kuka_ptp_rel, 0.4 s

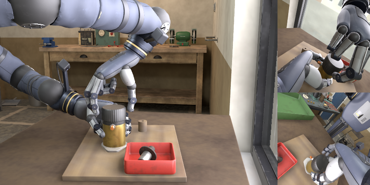R joints 91 10 -100 49 121 -112 -141, 547 -102 106, 0 2 -100, -100 -4 0, 67, tips 15 6 124, 24 87 126, 6 87 125, -10 40 66, -22 39 59. L joints 44 23 -75 102 -8 -44 136, 552 -98 47, 25 -86 -44, -96 -28 0, 44, tips 15 -13 124, 24 -71 125, 6 -72 126, -10 -43 56, -22 -42 51. Torso joints 656. Base. Camera 456 -841 294, 20 96 -20, 98 -21 -1

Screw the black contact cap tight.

R: PTP_REL {A1 0.12, A2 -1.90, A3 -0.60, A4 -0.44, A5 -3.56, A6 -2.55, A7 -7.27}
R: GRIP(67.4)
L: PTP_REL {A1 -0.01, A2 0.07, A3 0.02, A4 0.01, A5 0.00, A6 0.07, A7 0.03}
L: GRIP(29.4)
